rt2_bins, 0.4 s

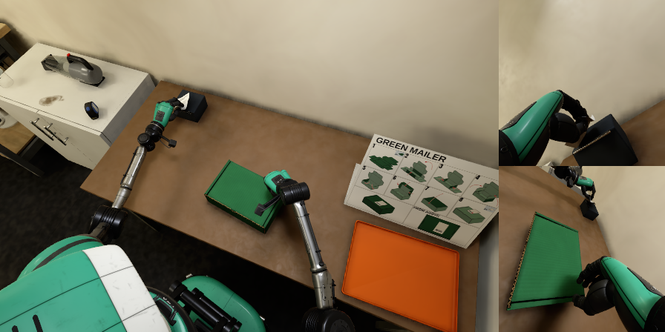R 568 -31 137, 6 -6 -100, 46 89 -2, 21, tips 15 29 124, 21 65 125, 4 65 125, -12 65 122, -28 67 110. L 698 527 118, 80 15 -58, -57 -11 -82, 0, tips 16 -45 122, 23 -55 124, 6 -54 124, -10 -43 56, -22 -42 51. Base. Camera 240 -224 1027, 36 32 -87, 56 -83 -7

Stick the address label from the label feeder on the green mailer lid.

0 128 128 128 128 128 128 201 128 128 128 128 128 128 128 128 128 128 128 128 128 128 128 122 118 179 128 128 128 255 129 125 127 128 130 127 127 129 128 128 128 128 128 128 128 128 128 128
